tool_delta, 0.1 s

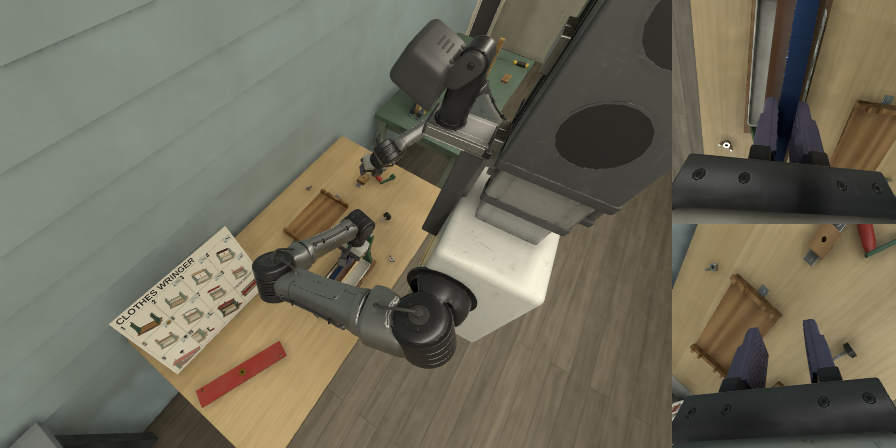R 167 973 867, -26 91 34, 95 18 25, 38. L 83 1010 492, -15 97 -21, -81 0 59, 15. Base. Camera 1203, 4 85 53, 100 -4 0

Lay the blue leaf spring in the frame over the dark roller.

R500500500 L500500500500500500519 B500500500
